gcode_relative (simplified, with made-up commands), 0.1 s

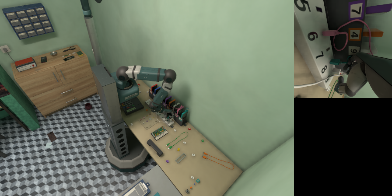R 361 -291 63, 4 -73 -68, 100 6 0, 13, tips 17 28 107, 17 68 108, 6 43 76. Base. Camera -286 -880 1249, 37 58 -73, 85 -52 1

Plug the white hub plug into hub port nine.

G91 G1 X-1.1 Y2.7 Z2.0 A0.0 B0.0 C0.0 S14.1
M100 (index) 0.2 -1.0 0.7
M100 (middle) 0.0 -0.5 -1.0
